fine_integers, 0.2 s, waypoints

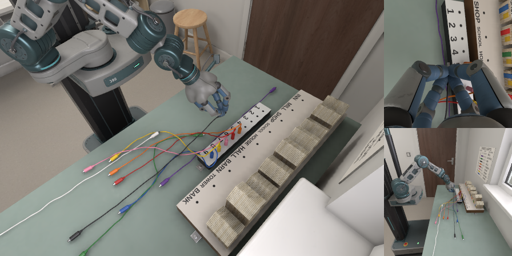R 552 145 837, 44 34 -83, 62 -78 1, 4, tips 0 -10 157, 12 0 157, 0 13 159, -13 0 160. Camera 841 -270 1404, -43 41 -80, 74 68 -5
55244,14505,83670,-26788,-9390,-8210,367,0,-976,15699,1190,0,15707,0,1291,15939,-1289,0,15953

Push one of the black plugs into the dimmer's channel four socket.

56027,19713,83796,-26788,-9296,-9115,0,0,-645,15566,759,0,15454,0,381,15515,-353,0,15438
